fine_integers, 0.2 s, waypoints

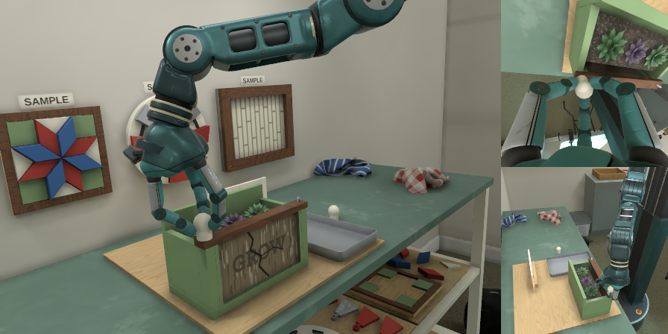R 416 426 171, -9 -26 -96, -33 -91 27, 23, tips 0 -20 152, 16 9 152, -18 10 152. Base. Camera -13 751 361, 68 -70 -21, -72 -69 -7
41622,42583,17119,28251,-4924,-641,2283,0,-1989,15208,1594,920,15203,-1806,1043,15219,0,0,0

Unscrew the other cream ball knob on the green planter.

41621,42560,17158,28608,1483,253,783,0,-671,14598,-79,-7,14236,24,41,14218,-22,0,-3
